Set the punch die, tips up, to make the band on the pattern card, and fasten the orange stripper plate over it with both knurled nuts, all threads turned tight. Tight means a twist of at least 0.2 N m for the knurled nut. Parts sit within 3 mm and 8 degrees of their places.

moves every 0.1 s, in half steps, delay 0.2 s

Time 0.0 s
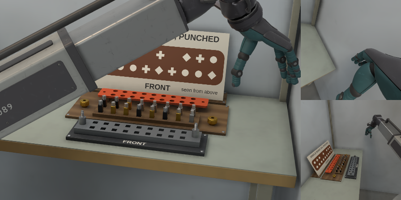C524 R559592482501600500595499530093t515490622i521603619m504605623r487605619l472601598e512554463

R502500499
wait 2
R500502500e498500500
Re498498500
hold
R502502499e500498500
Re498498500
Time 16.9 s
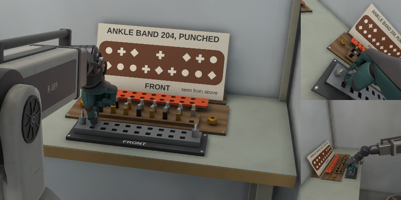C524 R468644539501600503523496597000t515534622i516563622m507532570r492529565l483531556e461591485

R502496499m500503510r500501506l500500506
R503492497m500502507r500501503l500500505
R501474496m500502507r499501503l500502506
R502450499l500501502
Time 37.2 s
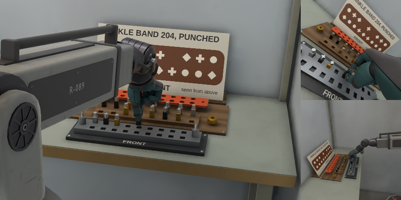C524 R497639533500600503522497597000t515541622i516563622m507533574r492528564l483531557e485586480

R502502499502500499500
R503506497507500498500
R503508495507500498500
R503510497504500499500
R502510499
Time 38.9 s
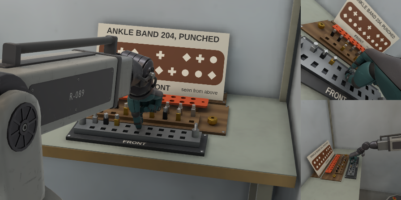C524 R497644532502600507522492597000t515541622i516563622m507532571r492528564l483531557e485592478

Rr499500500
Ri500501500r500500499
Rt500499500i500501500r500500499
Rt500497500i499504501
Rt500490500i499507501m500500503r500500503l500500502
Rt500490500i500505500m500502511r499501506l500500509
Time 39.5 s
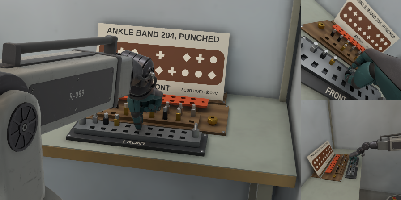C524 R497644532502600507522492597000t515538622i516565623m507532570r492528565l483531557e485592478

Ri500502500m500502508l499501507
Ri500499500r499503506l500500504
Ri500498500m500501503r500502505l500500505
Ri500497500r500501503l500500505
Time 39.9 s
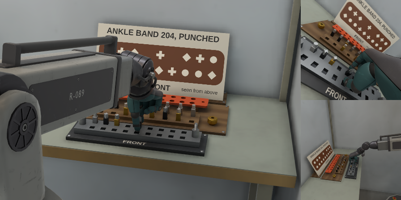C524 R497644532502600507522492597008t515529622i515570623m507534579r492529571l482531563e485592478

R502496500m500501503r500501503
R502486500m499502506r500500502l500501502
R502464500r500500502l500501502
R504446507500500502500
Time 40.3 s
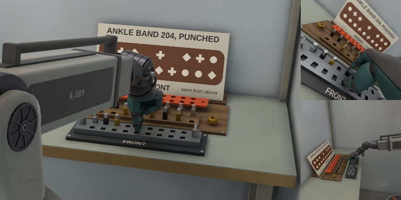C524 R497644533502600507522492597008t515528622i515567623m507535582r492531576l482531568e485591478

R516442535496498501500l500501502
R528452563493496502500
R539478586491496502500
R538506588491496502500
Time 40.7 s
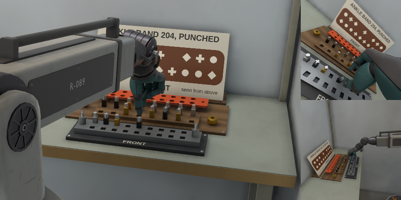C524 R499633537501600505521495598009t515528622i515567623m506536587r492531578l482532570e486583481

R528534563
R514550526
R504548507
R502538500
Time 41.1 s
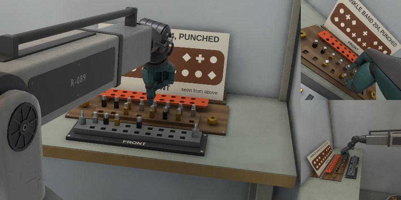C524 R505636552500600500519500598009t515528622i515567623m506536587r492531578l482532570e494582500

R500530498
R500526498
R502514500
hold
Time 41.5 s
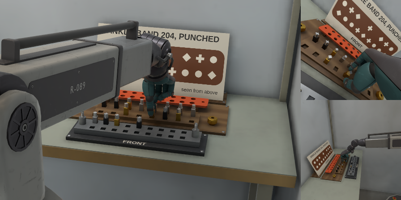C524 R505644553500600501519499598009t515528622i515567623m506536587r492531578l482532570e495590501

hold
Ri500499500
Rt500504500i501495499
Rt500505500i501494499
Rt500505500i500497500
Rt500504500i500502500
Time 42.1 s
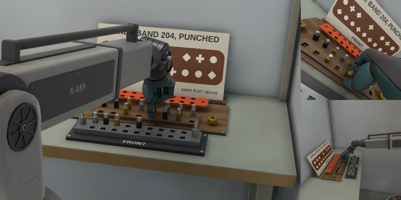C524 R506645553500600501519499598005t515530622i516564622m506536587r492531578l482532570e495591501

Rt500504500i500501500
Rt500504500i500498500
Rt500504500i500498500
Rt500504500i500501500
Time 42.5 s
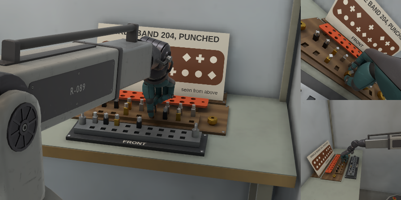C524 R506645553500600501519499598000t515535622i516563622m506536587r492531578l482532570e495591501

Rt500499500i500498500
Rt500503498i500495499m500500499l501500500
Rt500507497i501491498m500499496r500499496l501500498
Rt501512495i502489497m501498496l502499496
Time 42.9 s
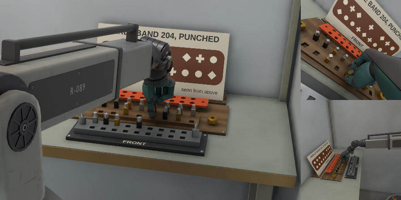C524 R506645553500600501519499598000t515537622i516562622m506536587r492531578l482532570e495591501

R502492499m501498496r500499496
R502478499t502512496m500498496r500499496l502499496
R502454500m500498496r500499496l501499496
R502430499i501490497m500499496r500499496l501499496
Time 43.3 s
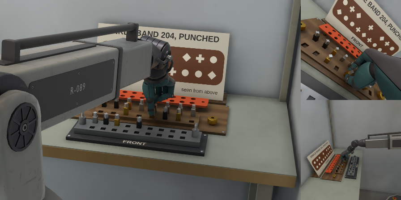C524 R506644553500600501519499598000t515538621i516560622m507535583r492530575l483531566e495591501

R506430477500502500500i501489497m500499496r500499496l501500496
R514444442502504500500m500499496r500499496l501500497
R523468415504504501500m500499496r500499496l501500497
R527494400504504501500t501510496m500499496r500499496l500500498
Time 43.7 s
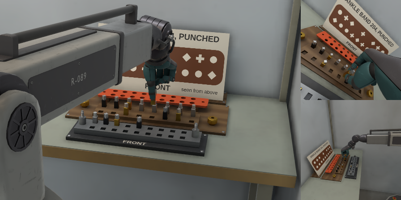C524 R506630549500600501520499598000t515539622i516561622m507533578r492529570l484530561e494580499

R522522419m500499496r500500496
R513546456m500499496l500501499
R508554483498500500500
R503544497m500500497r499500497
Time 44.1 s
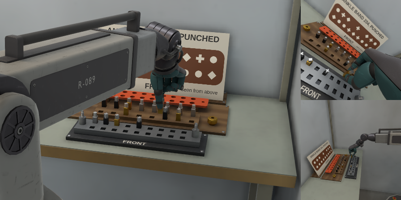C524 R511631531500600504522496597000t515538622i516561622m507532573r492528566l483530558e496579480

R502524500
R502510500
hold
hold
